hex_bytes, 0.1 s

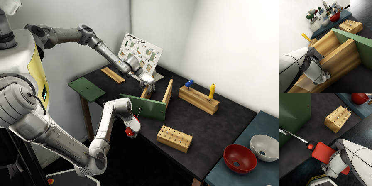R -53 964 877, -35 90 26, 85 43 -31, 0, tips 17 40 129, 24 57 132, 6 49 130, -11 57 130. L 59 893 1160, 5 100 0, -94 5 34, 10, tips 15 -31 134, 26 -57 135, 6 -57 135, -11 -57 132. Base. Camera 1736, 0 61 79, 100 0 0

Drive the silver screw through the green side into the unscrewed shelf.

80D7FC803800800800FFF800800800800800800800800800800800800800800800800800800FFF800800800800800800800800800800800800800800800
